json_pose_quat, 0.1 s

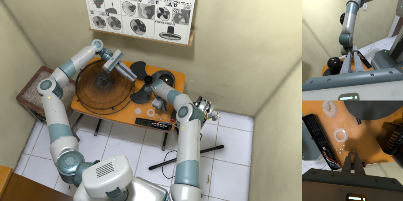R 648 71 682, -3 -17 -98, 98 -18 0, 12. L 649 263 947, -15 -88 -46, -99 17 0, 12. Base. Camera -2 -182 2259, 39 20 -90, 41 -91 -3
{"right": {"position": [0.648, 0.071, 0.682], "rotation": [0.056, 0.765, 0.638, -0.069], "gripper": 0.012}, "left": {"position": [0.649, 0.263, 0.947], "rotation": [0.396, 0.551, -0.653, 0.336], "gripper": 0.012}, "base": [0.000, 0.000, 0.000]}

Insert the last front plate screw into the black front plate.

{"right": {"position": [0.649, 0.071, 0.676], "rotation": [0.055, 0.763, 0.640, -0.067]}, "left": {"position": [0.649, 0.264, 0.947]}, "base": [0.000, 0.000, 0.001]}
